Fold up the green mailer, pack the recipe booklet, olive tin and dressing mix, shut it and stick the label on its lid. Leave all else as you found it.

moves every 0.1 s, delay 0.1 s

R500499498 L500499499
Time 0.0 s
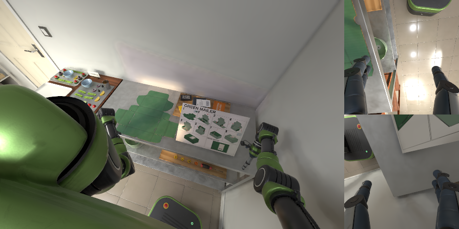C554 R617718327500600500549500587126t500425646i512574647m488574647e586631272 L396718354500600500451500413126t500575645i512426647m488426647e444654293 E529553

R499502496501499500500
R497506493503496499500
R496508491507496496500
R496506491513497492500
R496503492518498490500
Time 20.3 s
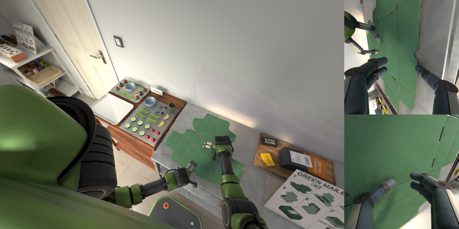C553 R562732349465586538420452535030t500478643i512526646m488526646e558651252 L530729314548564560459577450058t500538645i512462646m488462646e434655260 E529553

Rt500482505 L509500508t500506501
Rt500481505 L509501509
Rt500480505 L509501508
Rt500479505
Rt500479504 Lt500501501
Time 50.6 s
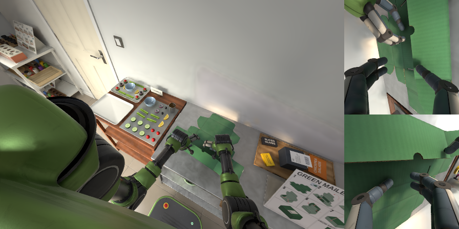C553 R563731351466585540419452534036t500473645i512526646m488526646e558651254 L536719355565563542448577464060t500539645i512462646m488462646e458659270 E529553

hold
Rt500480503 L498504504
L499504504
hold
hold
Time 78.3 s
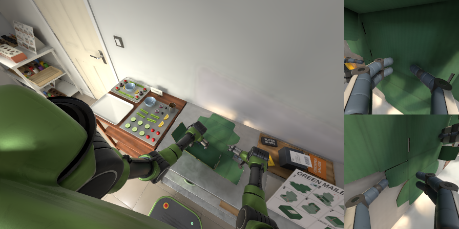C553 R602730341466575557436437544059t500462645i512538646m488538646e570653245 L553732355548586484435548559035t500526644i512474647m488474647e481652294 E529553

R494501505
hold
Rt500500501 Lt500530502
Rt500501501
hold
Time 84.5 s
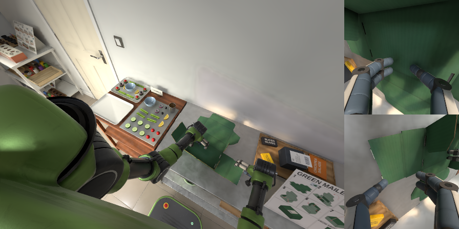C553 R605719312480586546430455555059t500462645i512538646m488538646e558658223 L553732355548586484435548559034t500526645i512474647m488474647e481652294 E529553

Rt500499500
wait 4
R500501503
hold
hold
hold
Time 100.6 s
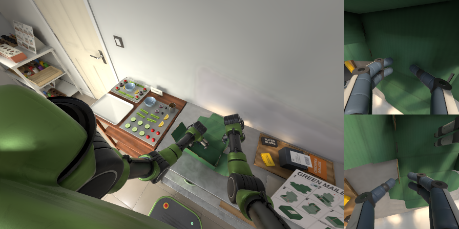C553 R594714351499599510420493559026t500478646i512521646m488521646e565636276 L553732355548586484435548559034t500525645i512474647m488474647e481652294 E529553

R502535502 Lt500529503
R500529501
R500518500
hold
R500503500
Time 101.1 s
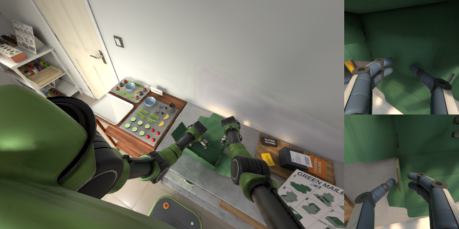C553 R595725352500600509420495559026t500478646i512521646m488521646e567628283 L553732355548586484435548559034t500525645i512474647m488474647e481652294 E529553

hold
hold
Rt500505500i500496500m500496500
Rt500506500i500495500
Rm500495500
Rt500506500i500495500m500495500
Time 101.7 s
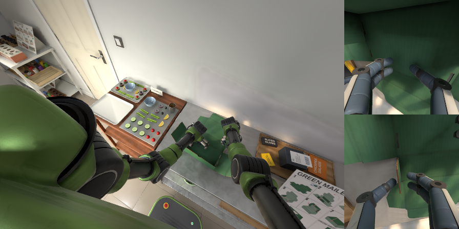C553 R595725352500600509420495559018t500482646i512517646m488518646e567628283 L553732355548586484435548559034t500525645i512474647m488474647e481652294 E529553

Rt500506500i500495500m500495500
Rt500506500i500495500m500495500
Rt500506500i500495500m500495500 Lt500530503
Rt500506500i500495500m500495500
Rt500505500i500495500m500495500
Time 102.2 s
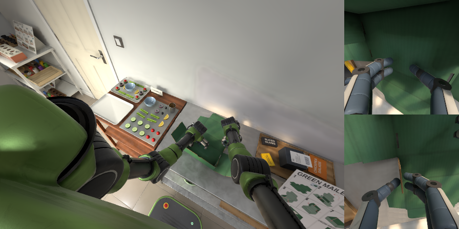C553 R595725352500600509420495559004t500490646i512511647m488511647e567628283 L553732355548586484435548559034t500525645i512474647m488474647e481652294 E529553

Rt500502499i500495500m500495500
Rt500503498i500498499m500498499
Rt500507497i500496498m500496498 Lt500530502
Rt500511495i500495497m500495497
Rt500511495i500494497m500494497
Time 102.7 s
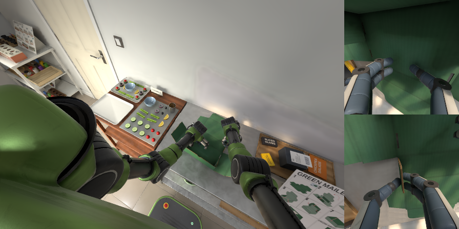C553 R595725352500600509420495559000t500492646i512509647m488509647e567628283 L553732355548586484435548559034t500525645i512474647m488474647e481652294 E529553

R499500500i500493497m500493497
R496496496502500498500
R492492490503500497500
R489490484504500495500
R486490481505500495500
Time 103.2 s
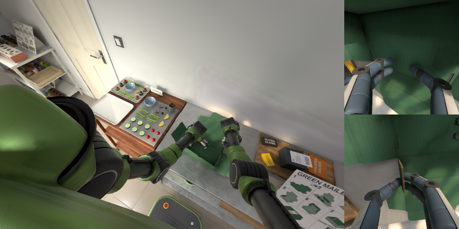C553 R593724351502599511420495559000t500493645i512509647m488509646e564637274 L553732355548586483435548559034t500525644i512474647m488474647e481652294 E529553

R485493480505500495500
R484496479505501495500
R484500478504501495500
R483504478504500495500
R484508479504500495500 Lt500531502
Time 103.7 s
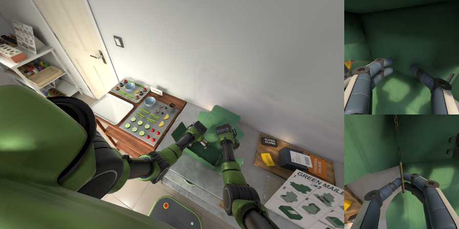C553 R588721343510598519420497560000t500493645i512509647m488509646e558648258 L553732355548586483435548559034t500525645i512474647m488474647e481652294 E529553

R484512480504500495500
R486516482504500495500t500508497i500491496
R486520483503500495500
R488522484503501496500
R490523486503501496500
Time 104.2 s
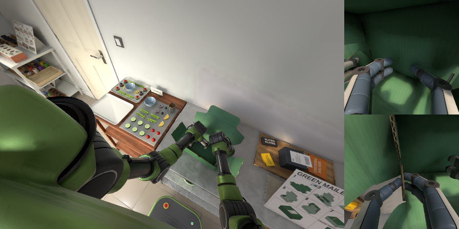C553 R583725336518595526420499560000t500494645i512510647m488509646e555653248 L553732356548586484435548559034t500526645i512474647m488474647e481652294 E529553

R493518491
hold
Lt500530502
hold
hold
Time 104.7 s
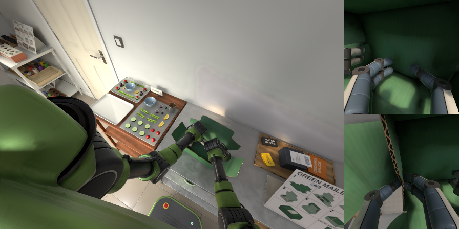C553 R581729333521594528420499560000t500494645i512510647m488508646e554654246 L553732355548586484435548559034t500526645i512474647m488474647e481652294 E529553

Rt500511495i500488494m500492497 L499503499t500534501i500495500m500495500
Rt500520489i500481490m500485493 L499492500499500500500t500543498i500488500m500488500
Rt500528482i500474485m500478489 L496477501500500501500t500545497
L492464501500500502500
L487451499500500503500t500521496
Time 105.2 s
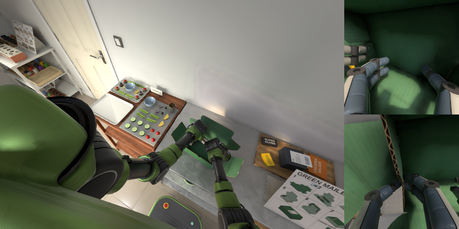C554 R580729333520594528420499560000t500495644i512509646m488508646e554654244 L552726354547587484435547559084t500564644i512464647m488464647e479653291 E529553

Rm500478489 L483440500500500504500t500499499
R500504498501499501500 L474441503501499505500t500479503
R501505498502498503500 L465450511501499505500t500473503
R501507497503497506500 L455467521502499505500t500477502
R501508497504497507500 L448482530503499504500t500486500
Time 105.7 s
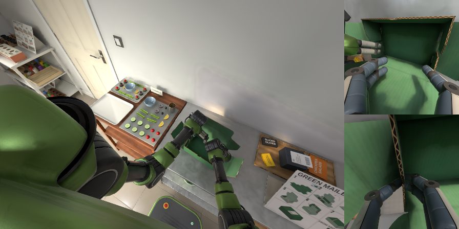C554 R580729333518594531419496559000t500495644i512509646m488508645e554655242 L541705358542590486431542559066t500546645i512463646m488463646e475655289 E529553

R500508498503498506500 L444493535504499504500
R500508498t500526484 L443497537504499503500
R500508498500499502500 L443500538504500502500
L443503538
L444509539501500499500
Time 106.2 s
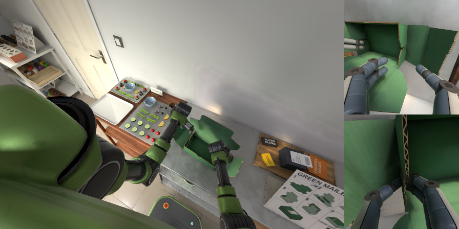C554 R581729333512593535418490557000t500495644i512509646m488508646e555655240 L516703375539592490430536561060t500539645i512463646m488463646e470655292 E529553

L445513539499500497500
L446517539497501496500
L450518537496501495500
Rt500525485i500474485 L464513527
hold
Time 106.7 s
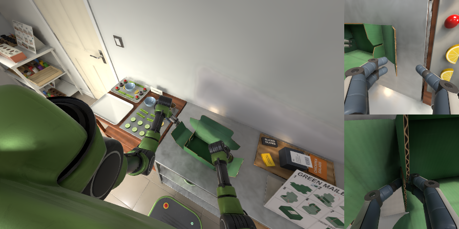C554 R581729333512593535418490557000t500495644i512509646m488508645e555655239 L497709388544589486433543560059t500539645i512463646m488463646e465652301 E529553

hold
Rt500527482i500477488
hold
hold
hold
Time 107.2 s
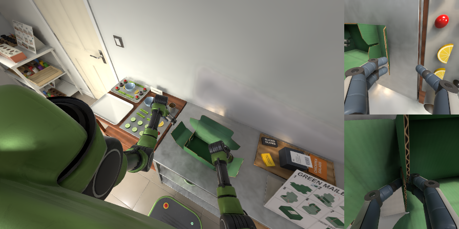C554 R581729333512593535418490557000t500496644i512509646m488509646e555655240 L495710389544589486432543560059t500539645i512463646m488463646e465652302 E529553

hold
L501499499
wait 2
R500506498 L504521499496501497500
R500504499 L507540498492502495500
R500503499 L515541493490502493500
R500502500 L522526486491502493500
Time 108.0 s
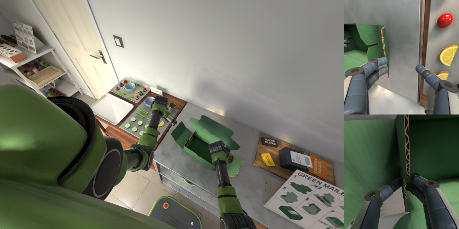C554 R581729333512593534418490557000t500496644i512509646m488509646e555655240 L497717389547586481435548558059t500539645i512462646m488463646e465650306 E529553

R500501500 L527506480493502494500
R501499500t500526483i500475487m500477488 L529494476493501495500
L530486476492501495500
R501500499 L530484476491501494500m500499500
L530485476490501494500
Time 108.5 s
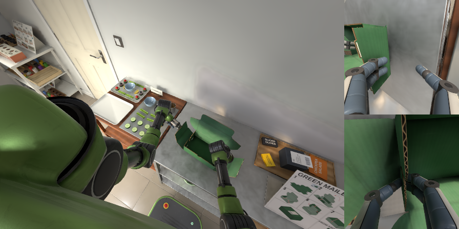C554 R581729333512593534418490557000t500496644i512509647m488509646e555655239 L508719381553579470440560553059t500539645i512462646m488463646e467651305 E529553

L529488476490501494500
L529492476491501495500
L528497476492501496500
R500503498 L527501476494500496500i500499500
R500504498 L526506476495500497500
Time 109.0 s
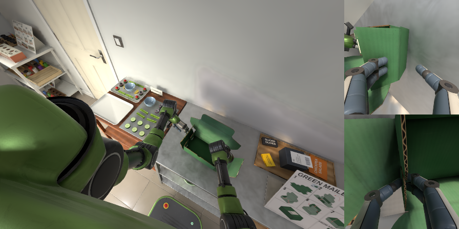C554 R581729332512593534418490557000t500496644i512509647m488508646e555655239 L520715371558571460446571546059t500539645i512463646m488462646e470651304 E529553

R500505498 L525510477
R499506498 L524514479500500499500i500499500
R499507498 L521517481506500501500
R499508498 L519519483511500504500
R500508497 L514518485516499507500
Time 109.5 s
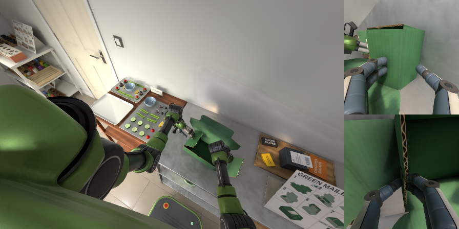C554 R580729333512593534418490557000t500496644i512509647m488508645e555655239 L530720363560569460447572545060t500539645i512461646m488462646e472652299 E529553

R500508497 L510515488518498508500i500500501
L505509493514498506500i500501501
Li500502501
hold
Li500503500
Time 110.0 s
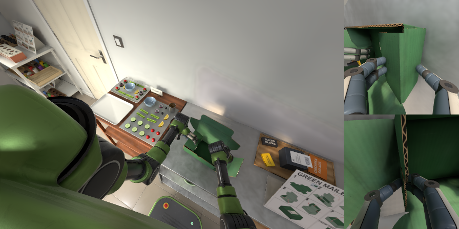C554 R580729333512593535418489557000t500496644i512509646m488509645e555655240 L533725360554580474441558556061t500539645i512460647m488462646e471655291 E529553

Li500503500
Li500504500
Lt500498500i500502500m500502500
L501503499505499504500t500495500i500501500m500505500
R500507498 L502507498511498508500i500500499
